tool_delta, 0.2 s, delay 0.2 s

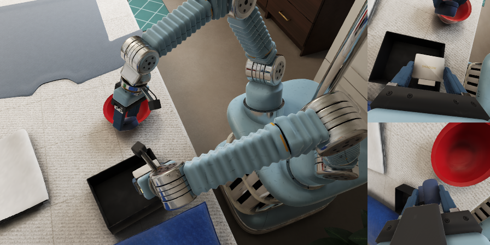R -169 663 495, -29 94 -18, 52 31 80, 51. L -83 681 327, -30 82 48, 84 0 54, 74. Camera 1333, 0 81 59, 100 0 0

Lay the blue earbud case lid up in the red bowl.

R556566504487545467490 L505455518501500501490
